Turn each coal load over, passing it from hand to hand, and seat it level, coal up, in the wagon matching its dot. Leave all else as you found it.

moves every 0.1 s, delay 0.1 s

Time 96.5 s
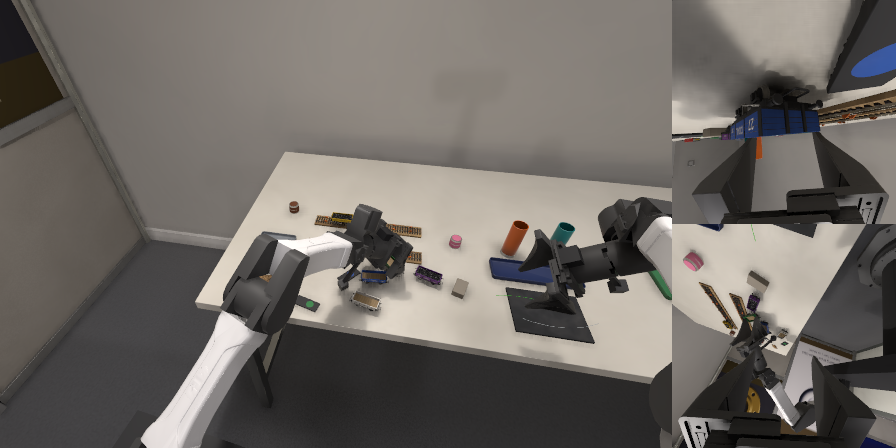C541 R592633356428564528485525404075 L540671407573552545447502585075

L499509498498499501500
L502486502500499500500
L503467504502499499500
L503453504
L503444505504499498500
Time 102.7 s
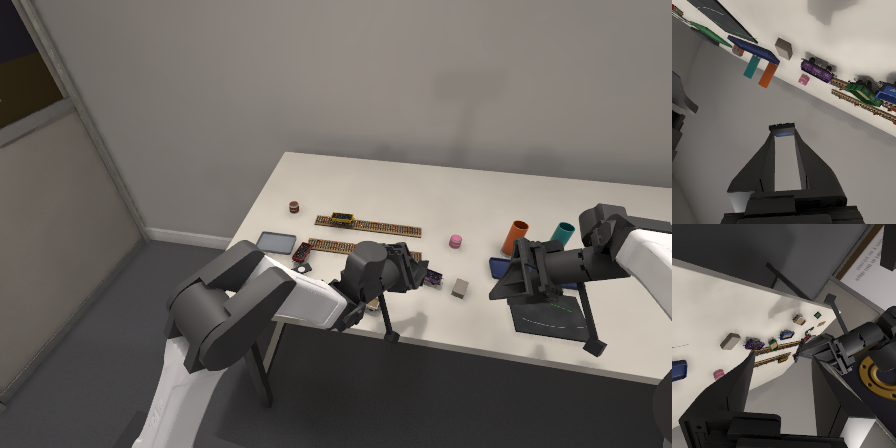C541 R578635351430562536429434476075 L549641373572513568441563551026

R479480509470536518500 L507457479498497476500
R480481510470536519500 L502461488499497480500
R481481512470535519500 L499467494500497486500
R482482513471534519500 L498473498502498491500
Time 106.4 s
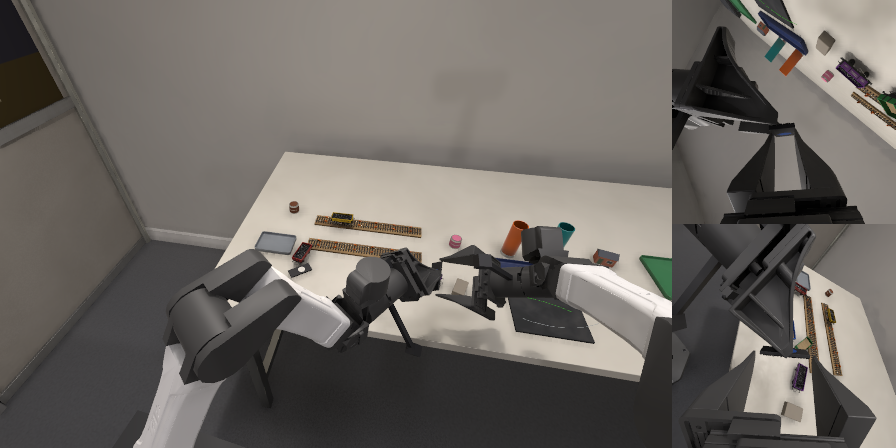C541 R554637366431559543522461589075 L552634366572501569454575547026

R499515501497501499482
hold
hold
R498514500497501499493
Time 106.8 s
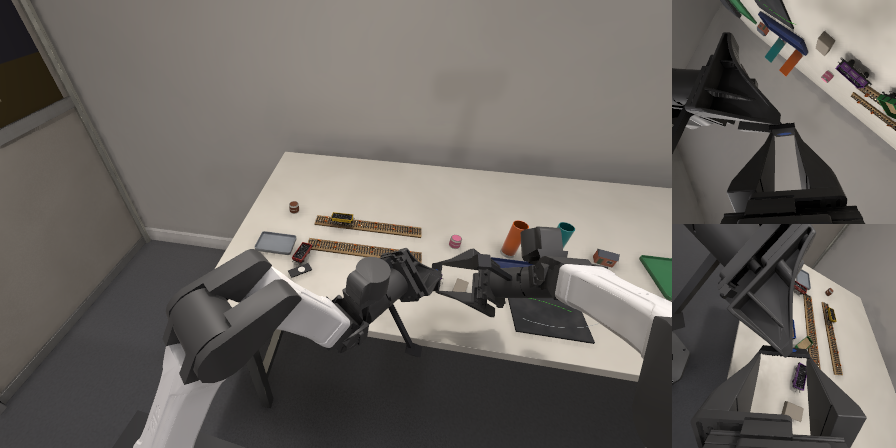C541 R554637366432559543523461589061 L552634366573502569454575547026

hold
hold
L498482499502499496518
hold
hold
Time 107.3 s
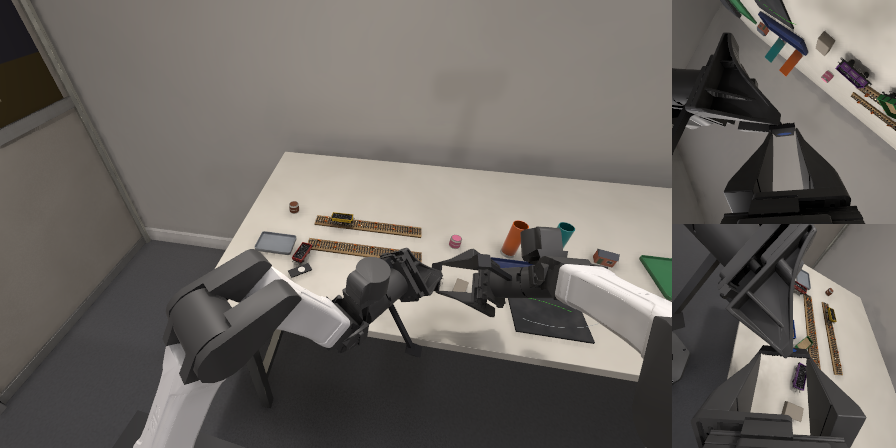C541 R554638366432559543523461589061 L552634366573502569454575547041

hold
R504513502499499496500 L494481495
R515511504503498490500 L486479487503499495500
R518512508507495483500 L474479486503497495500
R512515513511492478500 L462480493502495495500
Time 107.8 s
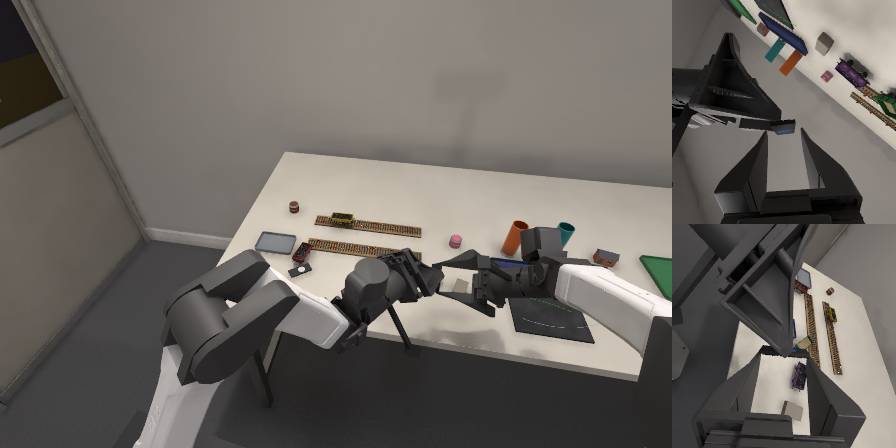C541 R555638366433560543521459589061 L550634365572502569454575547044

R505518519515489473500 L456480506503492495500
R498524523518487470500 L454479519503489495500
R493533526519486466500 L452481531503487496500
R485539527520484463500 L452485537502486496500
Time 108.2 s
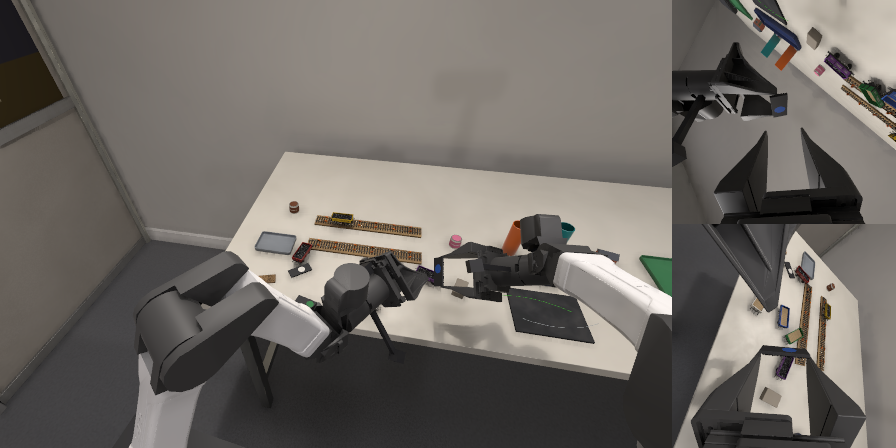C541 R556640372443567549501442581061 L538633366568501574451575544044

R481540529521482461500 L454487537502487496500
R479536532523482459500 L456488534502487497500
R480532535525482457500 L457488532502487497500
R480528536526482456500 L458488530502488497500
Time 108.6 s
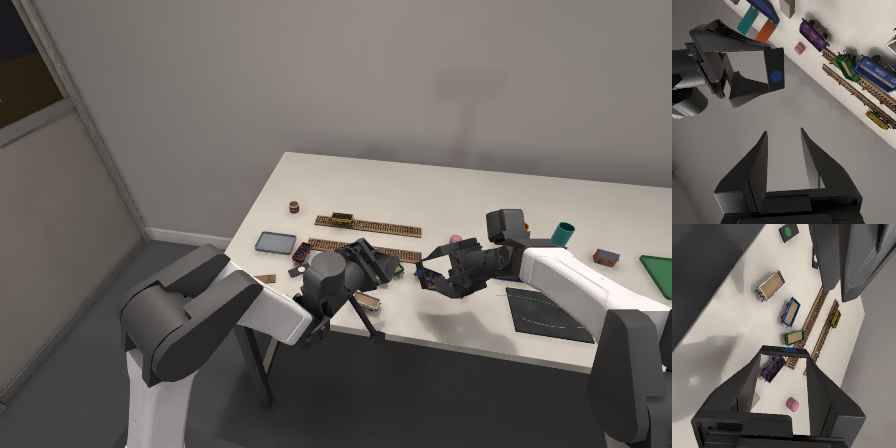C541 R549648377455573551473434571061 L527633376560501580446575538044

R480526536526482455500 L457486530503488496500
R480524537526482455500 L455485530503487496500
R479521536525483454500 L453486529503487496500
R478517534525484454500 L453487528502487497500
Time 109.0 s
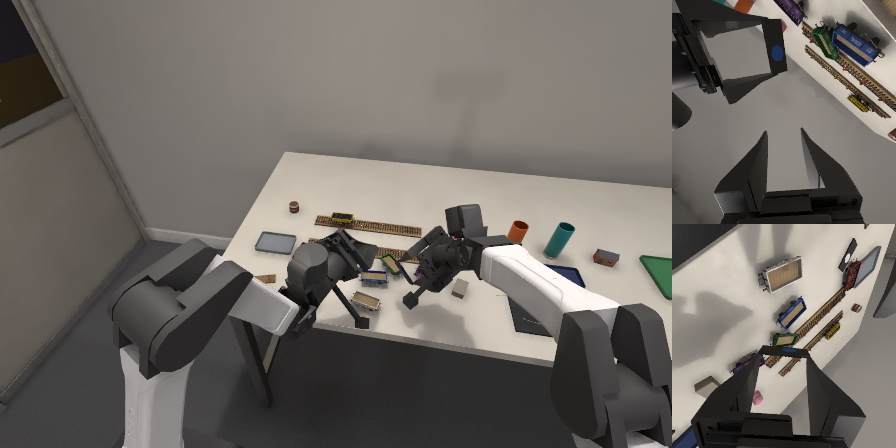C541 R539654384474574562435439546061 L515634386549501587442575532044

R477513532524485455500 L453487527502487497500
R476509530523486456500 L451487527503487497500
R475506528522488459500 L450487526503487497500
R474505524520490463500 L449487525503487497500
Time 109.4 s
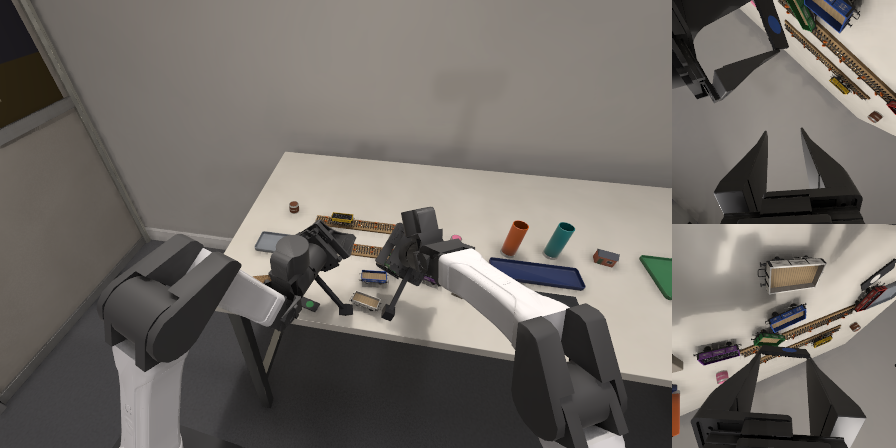C541 R529657390489568573411460524061 L502634394539501592439575525044

R477506519517492468500 L449487524503488497500
R480507516514494474500 L449487523503488497500
R487512512511496479500 L451487520503489497500
R496520507507498483500 L457487517503490498500
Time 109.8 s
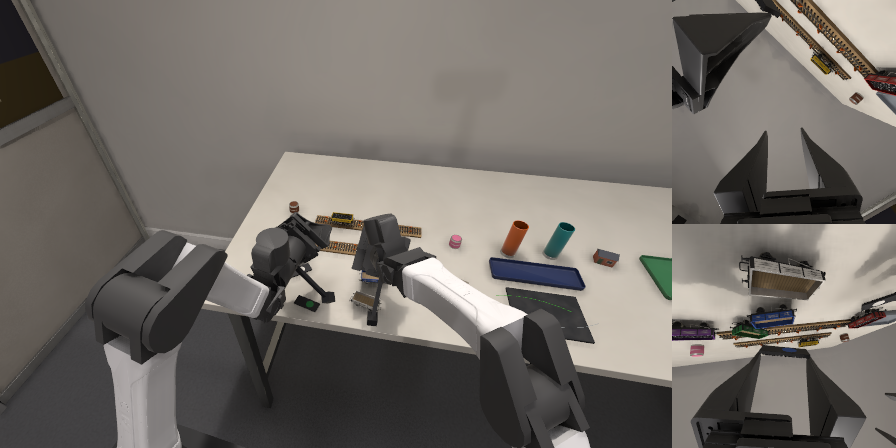C541 R522658392497560580403479512061 L490634400530501595437575519044

R501523503504500487500 L464487512503492498500
R503522501501501491500 L472487508503493498500
R504520500500501495500 L479487505
R504520499 L486487502
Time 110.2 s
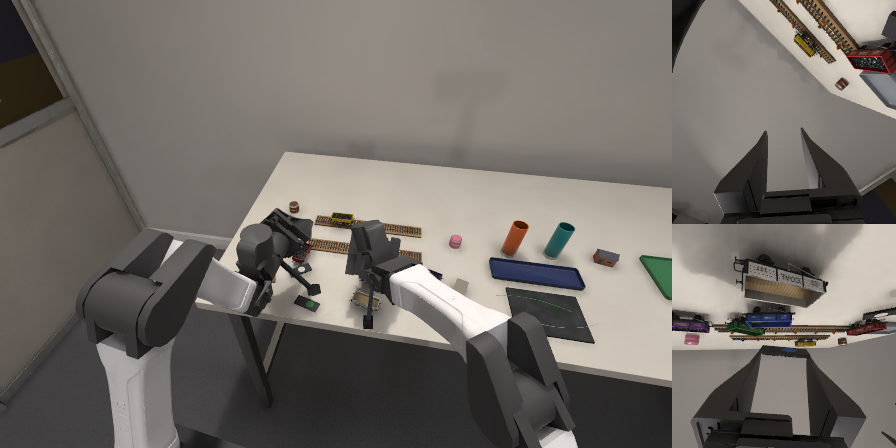C541 R520660393501557582401488510061 L479633404522501598435575514044

hold
hold
hold
R498501503504499500500
R495488507508497502500
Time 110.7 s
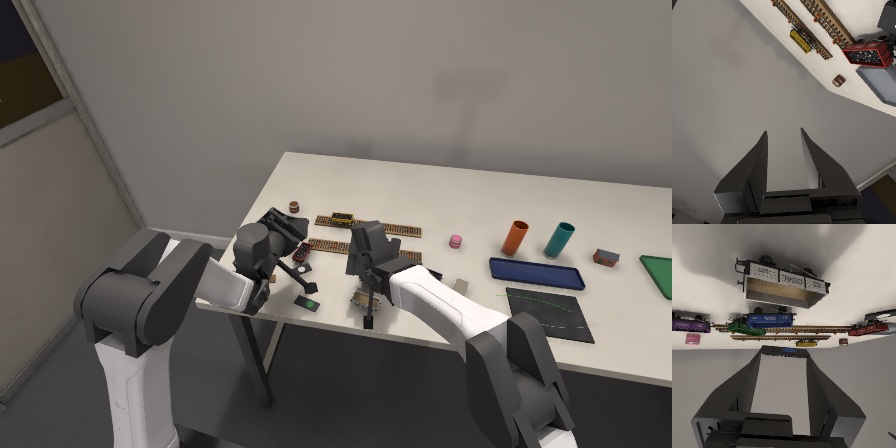C541 R520660393501557582401488510061 L477633405521501598435575513044

R498493505
R502503502505497501500
R507521501502497500500
R510534501499498499500
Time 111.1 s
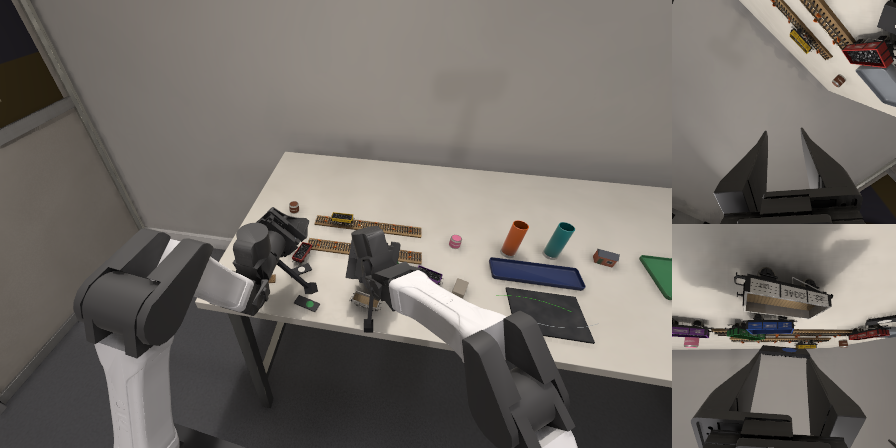C541 R521664393501555583401488509061 L477633405521501598435575513044

R510526507500498500500
R510515513502499501500
R508513512
hold
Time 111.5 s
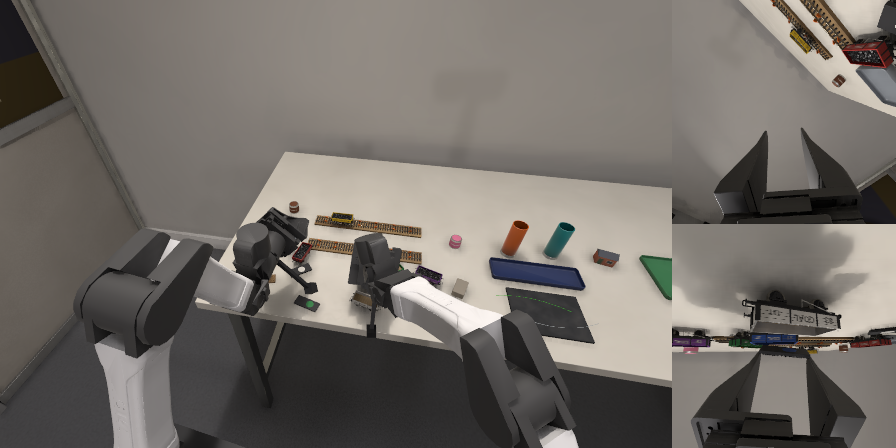C541 R523668394500555583401488508061 L477633405521501598435575513044

hold
hold
R497504506
hold
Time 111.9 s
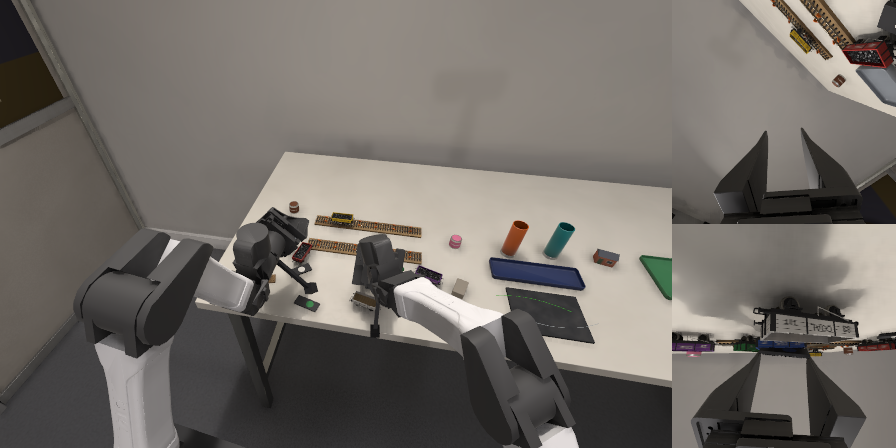C541 R524669394501556583401488509061 L477633405521501598435575513044

hold
R499506507
R501508508
R502508509
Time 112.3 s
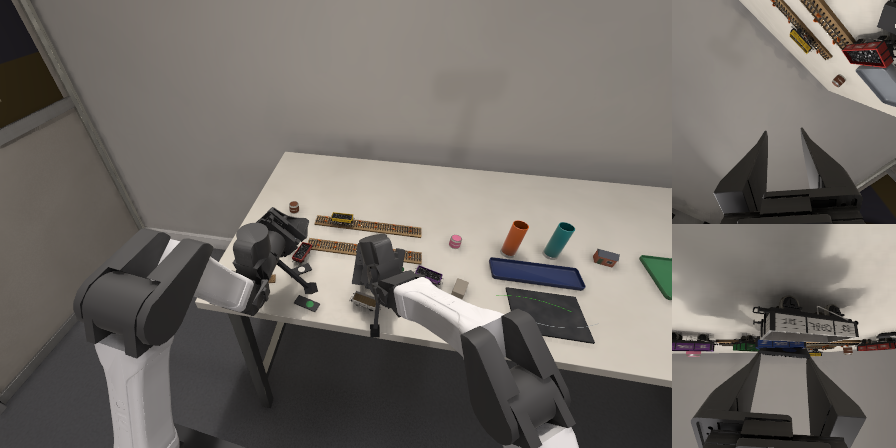C541 R524669394501556583401488509061 L477633405521501598435575513044

R504508510
R504507510
R505507510
R505509507499498499500
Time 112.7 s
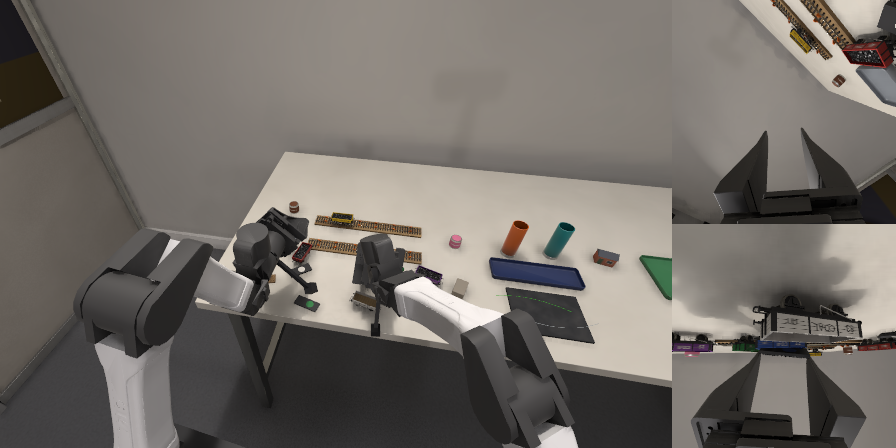C541 R525670395500555583401488508061 L477633405521501598435575513044

R506512504497498499500
R505513503
R505514502
hold
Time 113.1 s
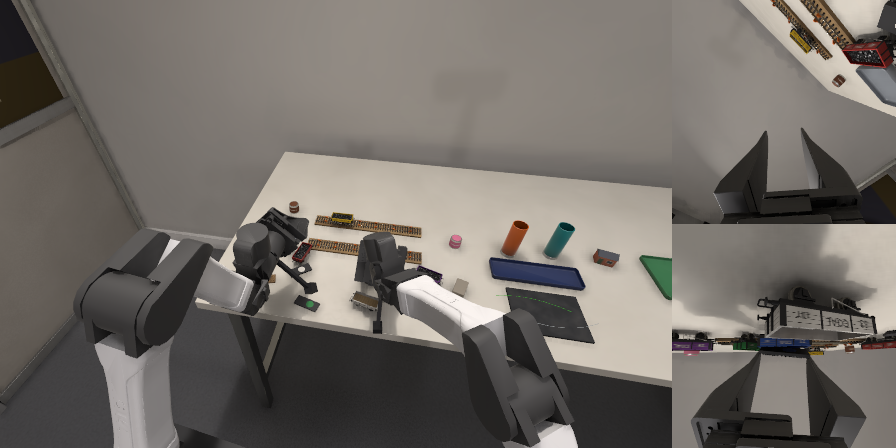C541 R526669397500555584401487508061 L477633405521501598435575513044

R504515500497499498500
hold
hold
hold
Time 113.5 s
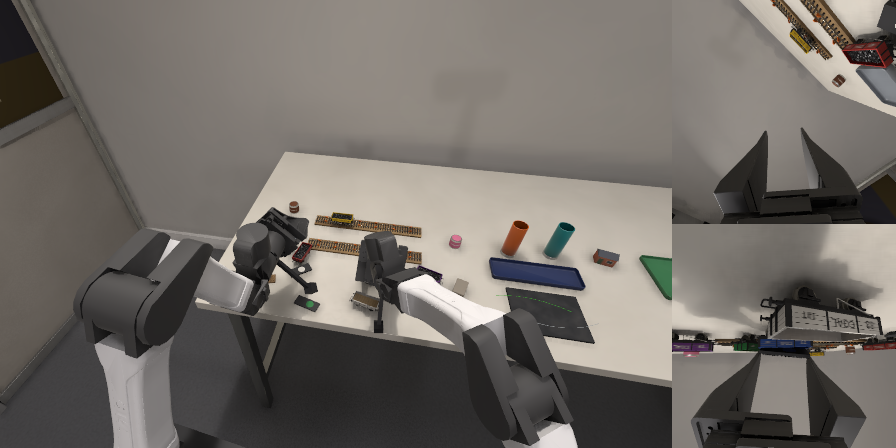C541 R527670397500555583401488508061 L477633405521501598435575513044

R503513499497499499510
R503513499497499499508
hold
hold
R503500500498499499500
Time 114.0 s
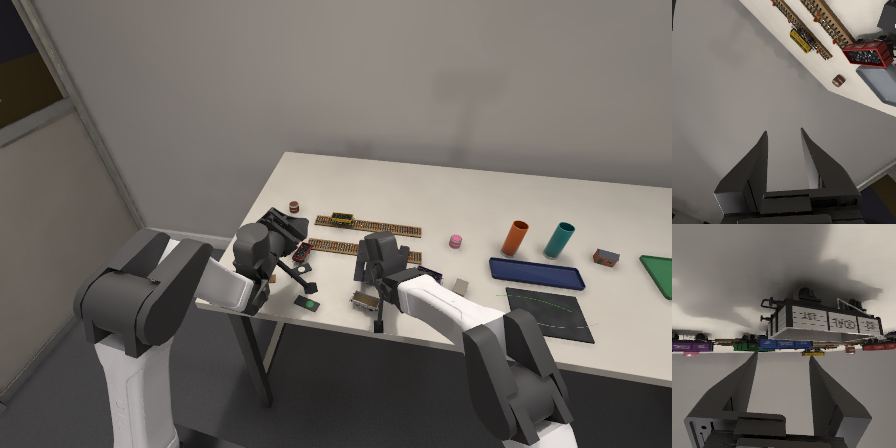C541 R527670397500555583401488508069 L477633405520501598435575513044

R503477501500499500500
R503460502502499500500
R503448503503499501500
R502441505
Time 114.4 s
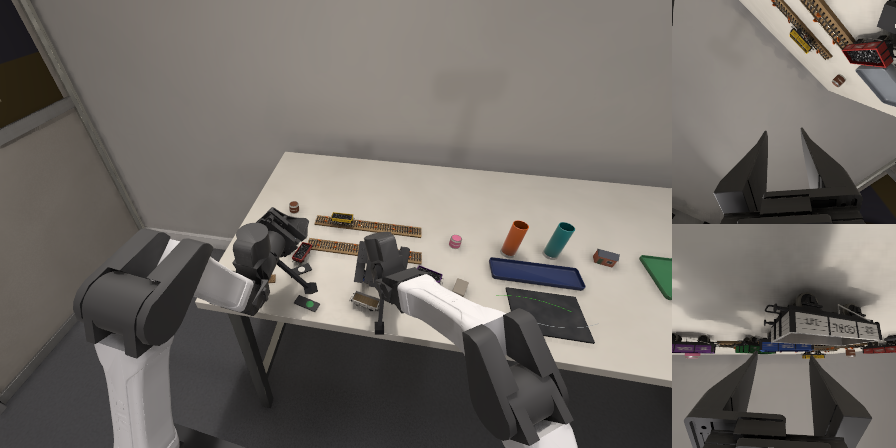C541 R527670396500557582401489508069 L477633405520501598435575513044

R500441508507499502500
R499446510
hold
hold
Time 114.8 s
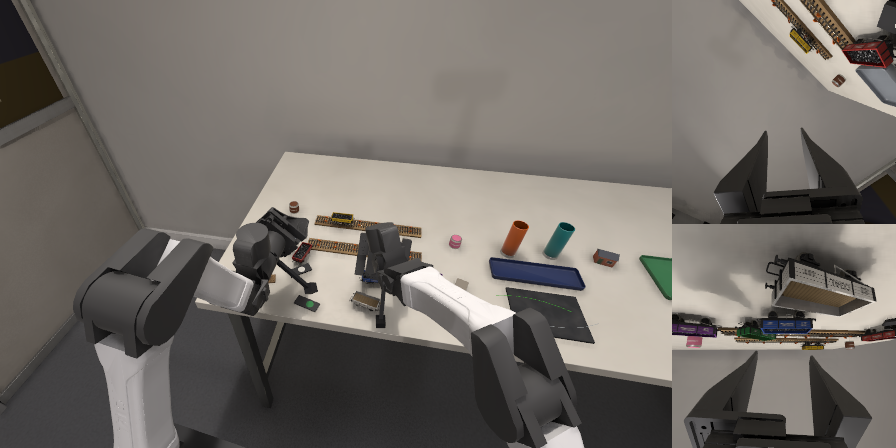C541 R527662397500555583401488508069 L477633405520501598435575513044

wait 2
R497469499499500510500 L502500497498502507500
R495464493495500519500 L506513495494505516500
R496464485489502528500 L510526490488509525500
R500463479485504535475 L512536485484512532531
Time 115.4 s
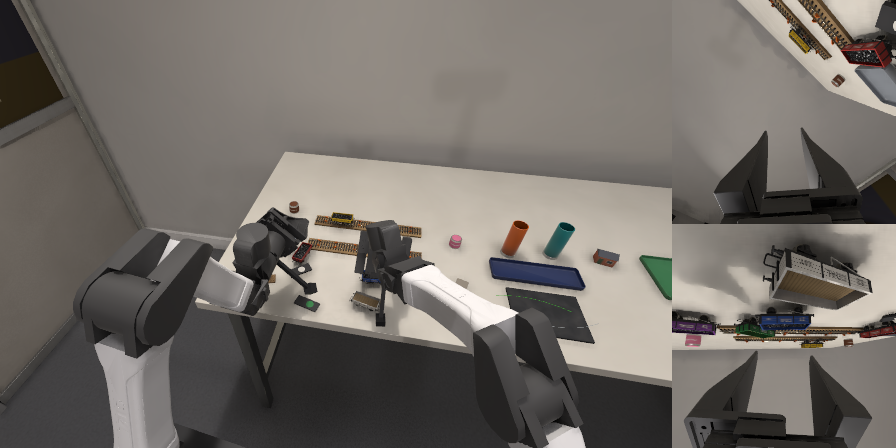C541 R526662396498557582401486508069 L478634405521502598434574512044

R503458475482507539500 L514537479482515536500
R504458471480508542500 L515535472482519539500
R504460466477509544500 L513533465481522540500
R504463461474510544500 L509531460481525541500
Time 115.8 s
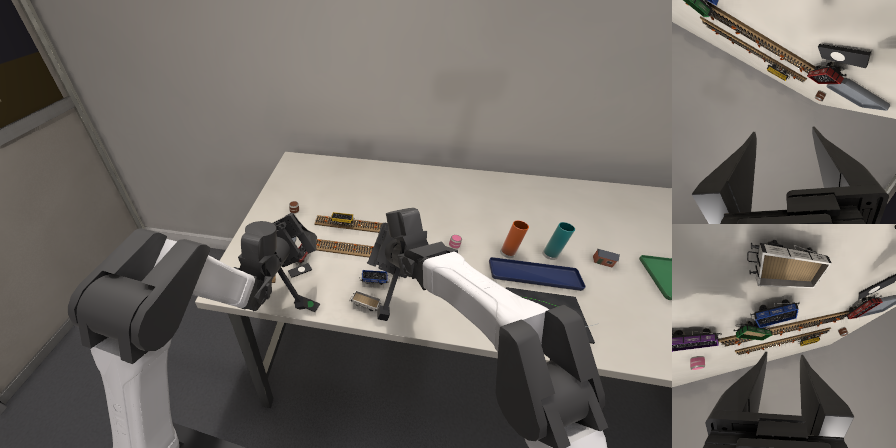C541 R528655393485564576410460515044 L480646401526524594417555509075

R503463460473510543500 L505528456481527540500
R503461461473511541500 L503524454482528538500
R504459464476510538500 L502518454484528534500
R505458468479509533500 L503512457487526529500
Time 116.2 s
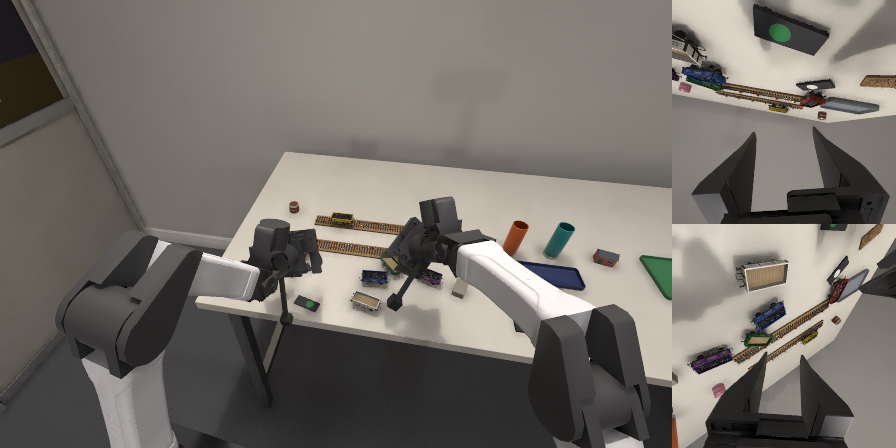C541 R532647385466570563434435536044 L482656390531551580405524522075

R505460473483508528500 L503506464490523523500
R504465478486506522500 L502505472493519517500
R501471481489504518500 L498519474491515514500
R499477483490503514500 L494533474489512512500
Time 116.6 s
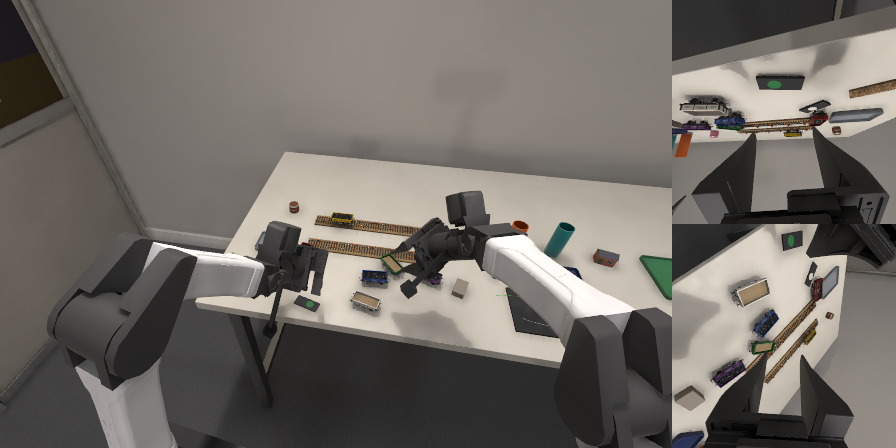C541 R535640380456569557452428550044 L482660381532565569407508536075

R498482486493501509500 L495531478490508509500
R499486489496501505500 L498526482492505505500
hold
L500517487
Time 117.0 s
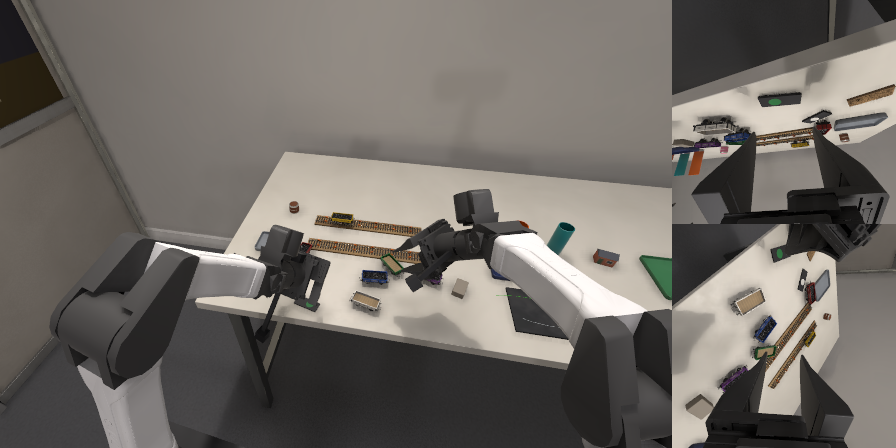C541 R535638378451569553459428556044 L481665377531572562409503542075

R501486494500500502500
hold
L501514490496502501500
L502519496499501501500
L503525500501499500500
L503533500
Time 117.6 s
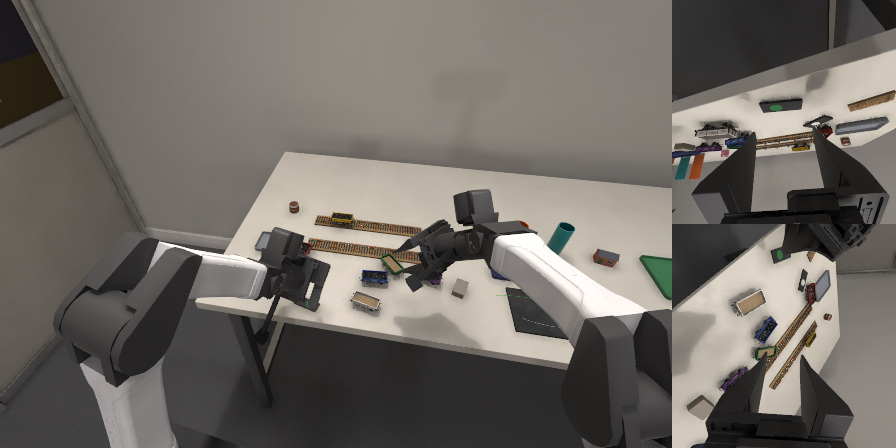C541 R535638378451569553459428556044 L481666376531572562409503542075

L502538498500499500500
L501534497
L501527497499499500500
L501519499500499500500
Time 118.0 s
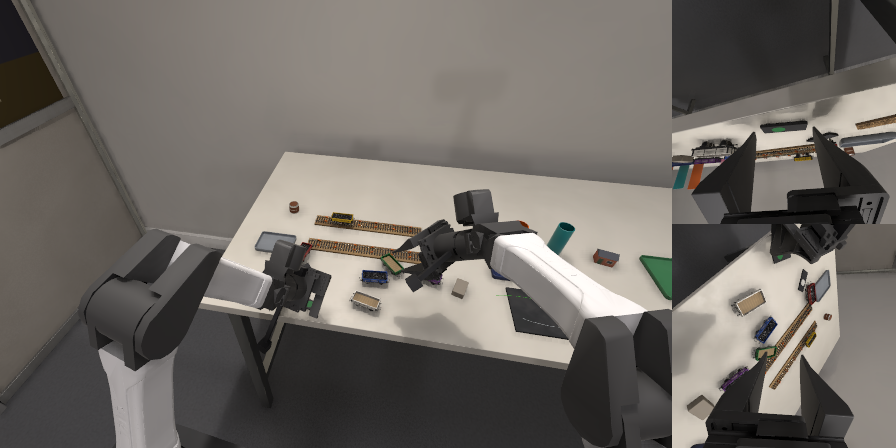C541 R535638378451569553459428556044 L481675376531573561409503542075

L502513500
L501512499
hold
hold
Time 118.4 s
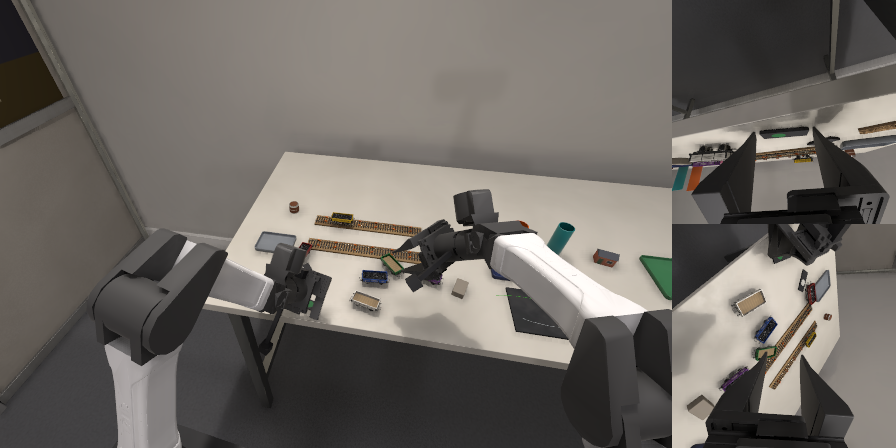C541 R535638378451569553459428556044 L481677377531572562409503542075

hold
L499512495498499501482
hold
hold
L499512494498499501493
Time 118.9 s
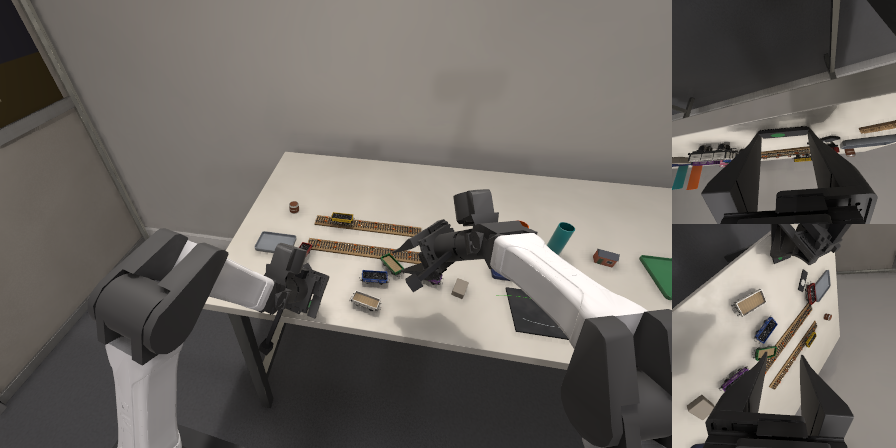C541 R535638378451569553459428556044 L482677377531571563409503542061

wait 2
R499480488495501509500 L505486500500498497500
R499473482489503516500 L512461506502498492500
R501464477482506524500 L526436514508496484500
R505455472478508529500 L541415522513495475500
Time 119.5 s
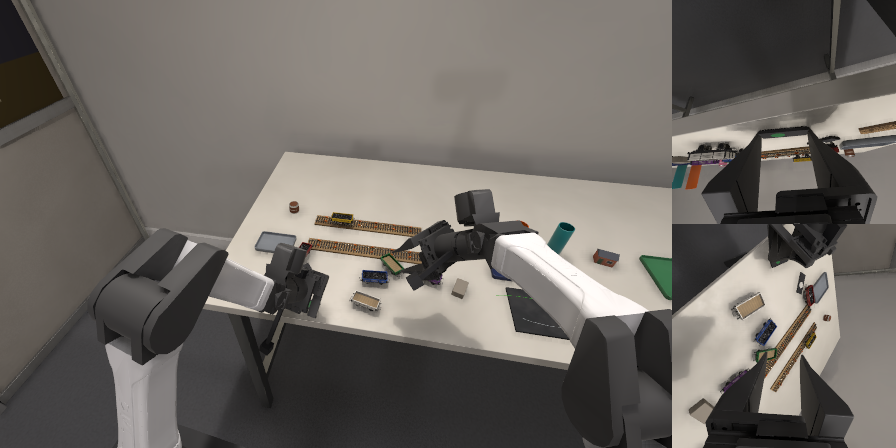C541 R535637377448569551463428559044 L482676377531572562409504541061

R509447469475510532500 L556409523517495467500
R512441467474511534500 L565417516517495462500
R513441467474510533500 L568429506514497458500
R513445469477509530500 L568438499511498456500
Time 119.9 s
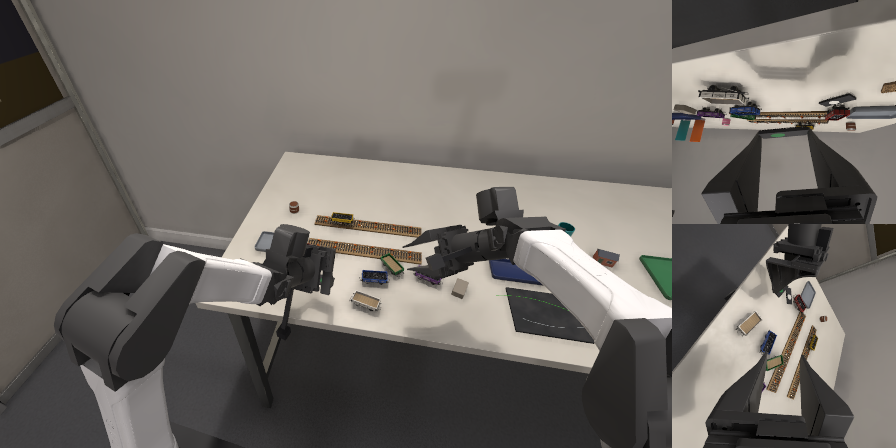C541 R538628372437564544486435574044 L493656381543555572410520538061

R512452473480507526500 L567449493507500456500
R509461477483506521500 L565456488504501457500
R505469481486504517500 L562454485503504456500
R502475484489502513500 L558453480502506457500
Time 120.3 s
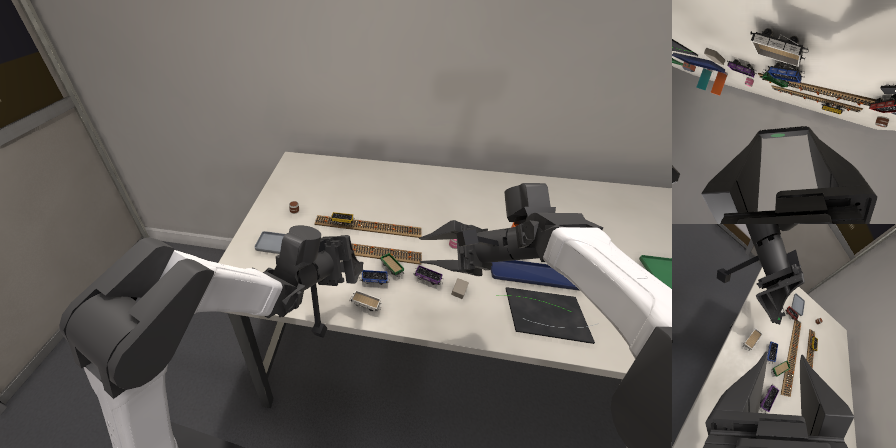C541 R543617367428557540505446584044 L510644380557532576421547540061

R500480487493501509500 L550457474500508460500
R500484490496500506500 L543460470499509464500
L535464472499508470500
L528472475499508475500
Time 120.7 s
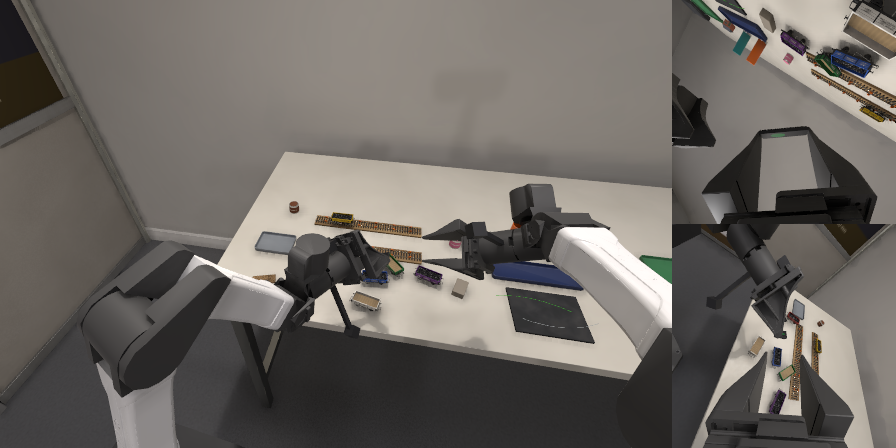C541 R543615366425554537509452587044 L524633374568510572443569544061

R501487493500500502500 L519481480499506481500
R501487493 L512489485499505486500
L507498489498504492500
L504504492498503496500
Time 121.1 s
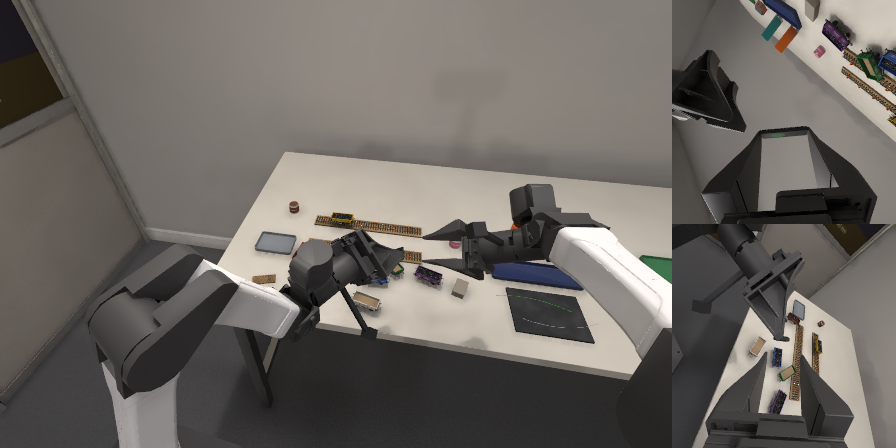C541 R543615365425554537509453588044 L529625370572497569458577547061

hold
L502509495498502500500
L502509495
hold
R500490495
R494508504498502501500
R488526514497503499500
R482536516496503499500
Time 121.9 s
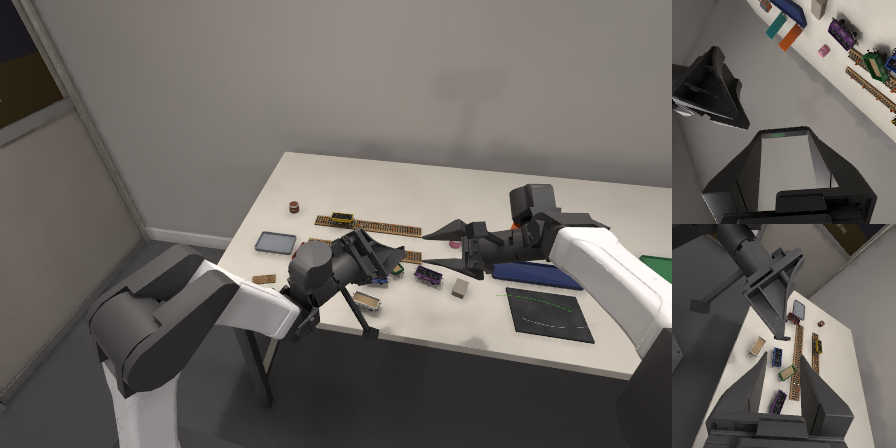C541 R543615365425554537509453588044 L529624369572496569460578547061

R479541517496503498500
R478543514
R482540510
R488531508496502499500
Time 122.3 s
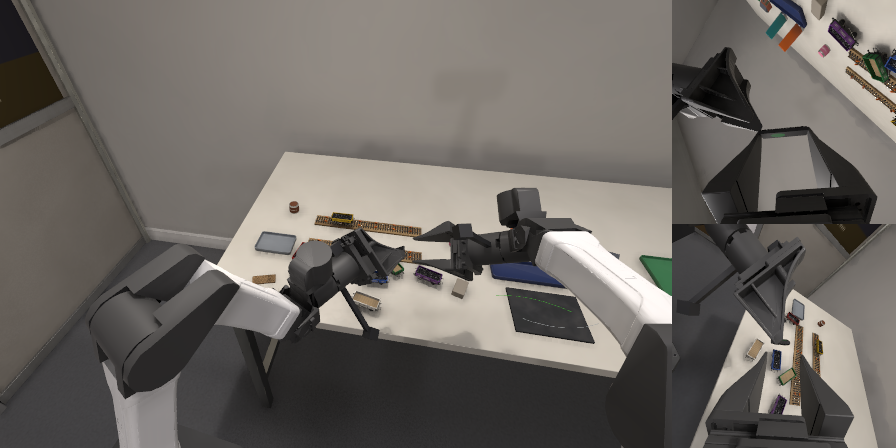C541 R537622368425555536510454588044 L529624369572496569460578547061

R493523508
R495519508498502499500
R496519506
hold
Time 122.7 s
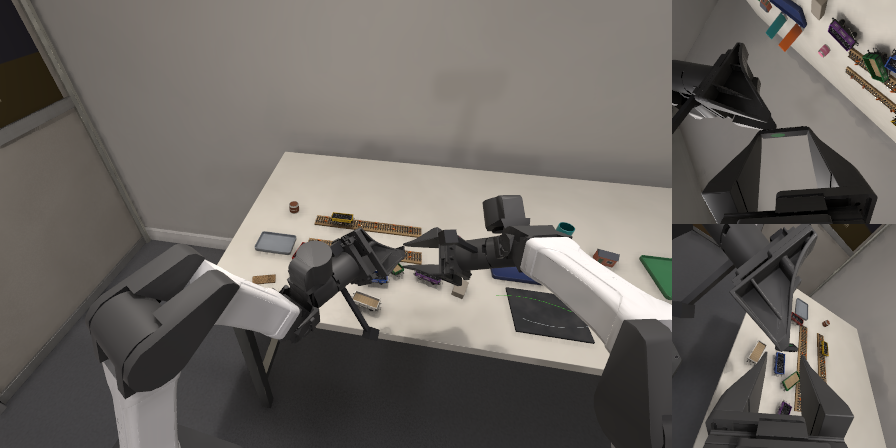C541 R535624369425555537510455589044 L529624369572496569460578547061

hold
R497518503
hold
R498515503
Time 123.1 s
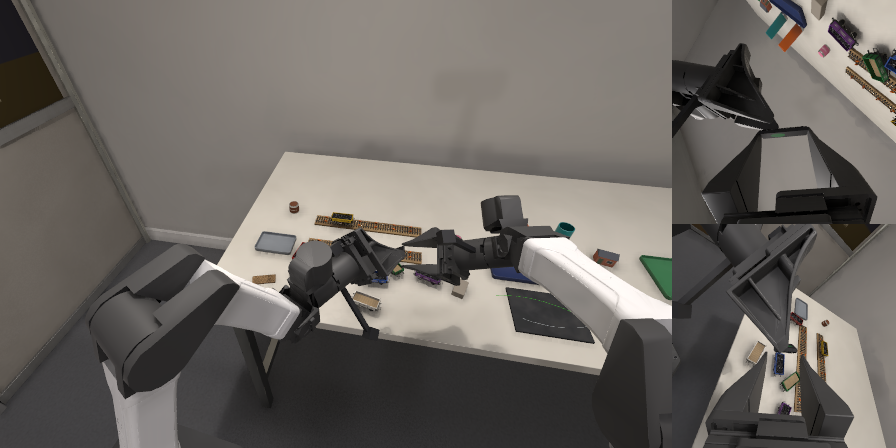C541 R534624370425555537510455589044 L529624369572496569460578547061

R497502501500501499500
R495488499502501500500
R495485499503501500500
R496484499
R497485499
hold
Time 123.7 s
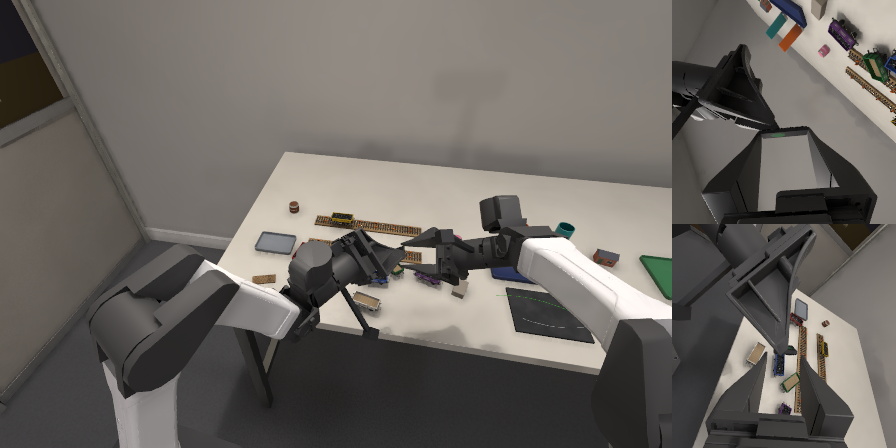C541 R533624369425555537510455589044 L529624369572496569459578547061

hold
R498486500503502499500
hold
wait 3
R499485500504501499478
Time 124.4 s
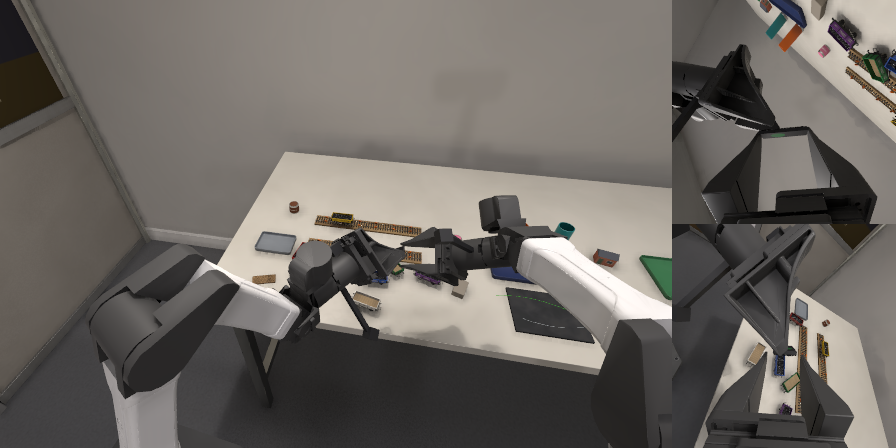C541 R533624370425555537511456589044 L529624369572496569459578547061

hold
hold
hold
hold
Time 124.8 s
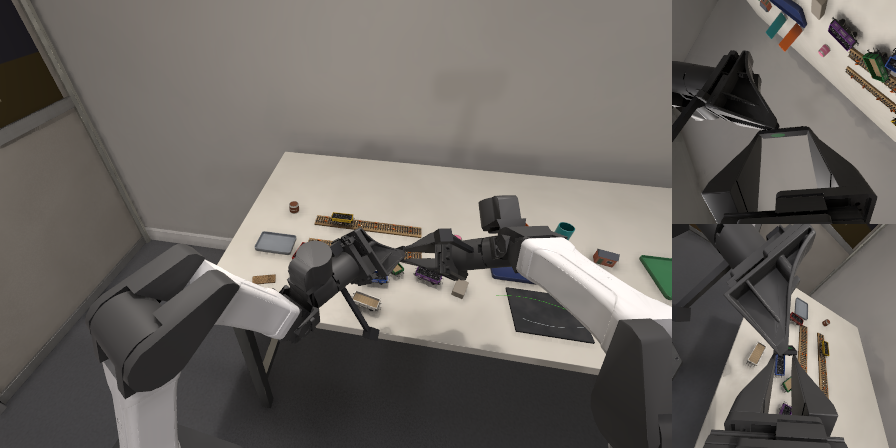C541 R533624370425555537511456589022 L529624369572496569460578547061

hold
R500500500500500500500
hold
hold
hold
R499499500500500500522
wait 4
